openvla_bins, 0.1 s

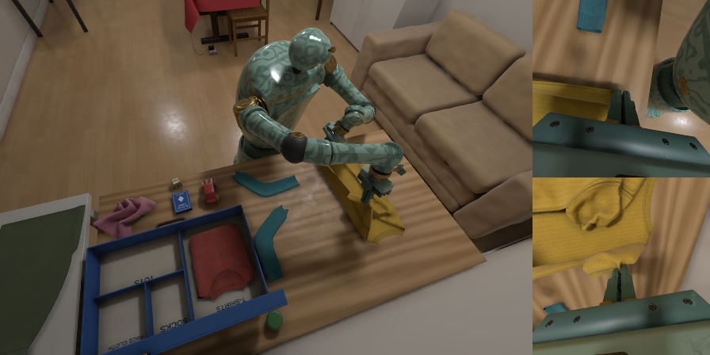R 366 82 888, -6 74 67, 43 63 -65, 3. L 247 -131 1114, -54 58 60, -30 -81 50, 3. Base. Camera 1677, 4 -54 -84

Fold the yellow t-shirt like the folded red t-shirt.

134 127 131 127 126 127 2 131 128 130 127 126 130 0 128 128 128
